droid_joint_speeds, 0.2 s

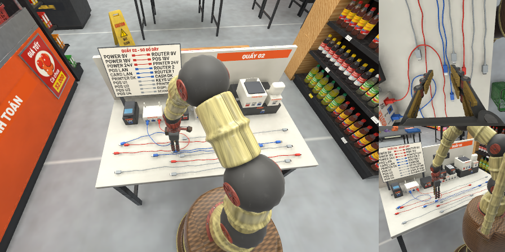R joints -7 15 38 101 0 26 -63, 517 65 873, 1 0 -100, -94 34 -1, 50. Torso joints 253. Base. Camera 45 166 1734, 54 -21 -82, -36 -93 0

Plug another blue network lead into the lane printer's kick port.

[0.02, -0.02, 0.08, 0.09, 0.01, -0.15, -0.35, 0.62, 0.000, 0.000, 0.000, 0.00]
